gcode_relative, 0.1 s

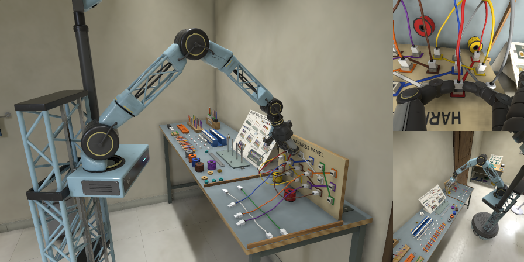R 838 379 191, 38 25 -89, -46 89 5, 13, tips 0 -19 156, 30 126 155, 0 17 159, -30 126 155. Base. Camera 555 -997 719, -12 95 -29, 99 11 -4

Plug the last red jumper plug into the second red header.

G91 G1 X-1.2 Y-0.7 Z-0.9 A0.0 B0.0 C0.0 S12.9
